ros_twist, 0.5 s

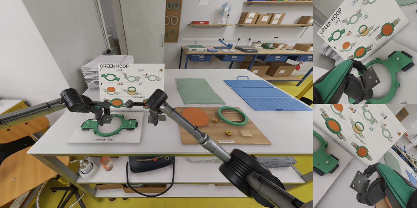R 493 4 79, 0 -5 -100, 100 -1 0, 54, tips 15 13 124, 24 82 125, 7 82 125, -10 43 56, -22 41 51. L 493 271 79, -1 4 -100, -100 3 1, 54, tips 15 -13 124, 24 -82 126, 6 -81 125, -10 -42 56, -22 -41 51. Base. Head 0 38. Camera 89 0 496, 78 0 -62, 0 -100 0

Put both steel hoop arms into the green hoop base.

right_twist: {linear: {x: 0.021, y: 0.200, z: -0.030}, angular: {x: -0.01, y: 0.01, z: 0.01}}
right_gripper: {position: 0.039}
right_thumb: {thumb_x: 0.000, thumb_y: 0.000, thumb_z: 0.000}
right_index: {index_x: 0.000, index_y: 0.000, index_z: 0.000}
right_middle: {middle_x: 0.000, middle_y: 0.000, middle_z: 0.000}
right_ring: {ring_x: 0.000, ring_y: 0.000, ring_z: 0.000}
right_little: {little_x: 0.000, little_y: 0.000, little_z: 0.000}
left_twist: {linear: {x: 0.019, y: 0.198, z: -0.029}, angular: {x: 0.00, y: -0.01, z: -0.01}}
left_gripper: {position: 0.039}
left_thumb: {thumb_x: 0.000, thumb_y: 0.000, thumb_z: 0.000}
left_index: {index_x: 0.000, index_y: 0.000, index_z: 0.000}
left_middle: {middle_x: 0.000, middle_y: 0.000, middle_z: 0.000}
left_ring: {ring_x: 0.000, ring_y: 0.000, ring_z: 0.000}
left_little: {little_x: 0.000, little_y: 0.000, little_z: 0.000}
cmd_vel: {linear: {x: 0.000, y: 0.000}, angular: {z: 0.000}}
head: {pan: 0.00, tilt: 0.00}
